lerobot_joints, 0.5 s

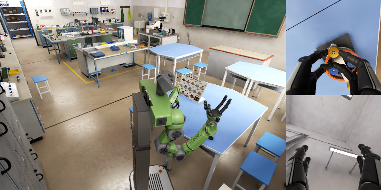R joints 5 -26 66 105 -4 46 -9, 325 -238 693, -8 -8 99, -99 -8 -9, 126, tips 18 -74 147, 18 74 147, -18 74 147, -18 -74 147. L joints 46 2 61 48 121 147 76, 409 533 89, -1 0 -100, -100 -1 1, 22, tips 18 19 146, 18 -19 146, -18 -6 142, -18 6 142. Torso joints 644. Base. Camera -294 -953 1233, 17 84 -51, 98 -20 0
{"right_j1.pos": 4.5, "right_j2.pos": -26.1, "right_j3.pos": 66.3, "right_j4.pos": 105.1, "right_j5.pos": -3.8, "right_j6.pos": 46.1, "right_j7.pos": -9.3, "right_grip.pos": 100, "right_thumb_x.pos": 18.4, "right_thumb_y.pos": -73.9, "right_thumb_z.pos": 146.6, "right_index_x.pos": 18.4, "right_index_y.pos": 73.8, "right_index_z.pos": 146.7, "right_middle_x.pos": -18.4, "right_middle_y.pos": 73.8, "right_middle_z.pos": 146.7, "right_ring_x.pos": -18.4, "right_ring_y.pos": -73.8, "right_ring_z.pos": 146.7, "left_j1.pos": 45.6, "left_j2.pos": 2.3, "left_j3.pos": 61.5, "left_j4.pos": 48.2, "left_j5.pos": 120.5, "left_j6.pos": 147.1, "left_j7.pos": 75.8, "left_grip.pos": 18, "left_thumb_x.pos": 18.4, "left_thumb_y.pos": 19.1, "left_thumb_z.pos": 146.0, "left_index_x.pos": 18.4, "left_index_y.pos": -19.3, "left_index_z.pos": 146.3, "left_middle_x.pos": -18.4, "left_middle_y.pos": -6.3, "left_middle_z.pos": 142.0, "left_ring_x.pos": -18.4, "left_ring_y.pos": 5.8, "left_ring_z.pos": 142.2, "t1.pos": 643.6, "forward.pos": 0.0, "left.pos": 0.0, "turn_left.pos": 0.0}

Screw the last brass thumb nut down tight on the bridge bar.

{"right_j1.pos": 4.5, "right_j2.pos": -26.2, "right_j3.pos": 66.4, "right_j4.pos": 105.2, "right_j5.pos": -3.8, "right_j6.pos": 46.0, "right_j7.pos": -9.3, "right_grip.pos": 100, "right_thumb_x.pos": 18.4, "right_thumb_y.pos": -73.8, "right_thumb_z.pos": 146.7, "right_index_x.pos": 18.4, "right_index_y.pos": 73.6, "right_index_z.pos": 146.7, "right_middle_x.pos": -18.4, "right_middle_y.pos": 73.6, "right_middle_z.pos": 146.7, "right_ring_x.pos": -18.4, "right_ring_y.pos": -73.6, "right_ring_z.pos": 146.7, "left_j1.pos": 43.2, "left_j2.pos": -0.3, "left_j3.pos": 70.6, "left_j4.pos": 37.9, "left_j5.pos": 127.1, "left_j6.pos": 138.5, "left_j7.pos": 17.0, "left_grip.pos": 7, "left_thumb_x.pos": 18.6, "left_thumb_y.pos": 14.5, "left_thumb_z.pos": 145.2, "left_index_x.pos": 18.4, "left_index_y.pos": -10.9, "left_index_z.pos": 143.6, "left_middle_x.pos": -18.4, "left_middle_y.pos": -11.1, "left_middle_z.pos": 143.9, "left_ring_x.pos": -18.4, "left_ring_y.pos": 10.6, "left_ring_z.pos": 144.2, "t1.pos": 643.5, "forward.pos": -0.1, "left.pos": -0.1, "turn_left.pos": 0.0}
